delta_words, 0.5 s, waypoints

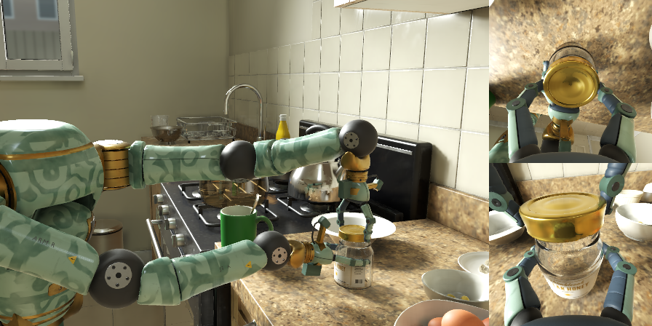R 202 316 764, 91 19 37, 38 1 -93, 61, tips 0 -38 97, 0 34 97. L 202 272 767, 1 100 0, 50 0 -86, 51, tips 0 32 97, 0 -30 97. Camera 373, 0 18 98, 100 0 0

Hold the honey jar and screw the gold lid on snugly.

R right 0 tipaway 0 close 15t500548480i500444461 L left 1 down 7 away 1 cw 20 close 14t500455476i500552458
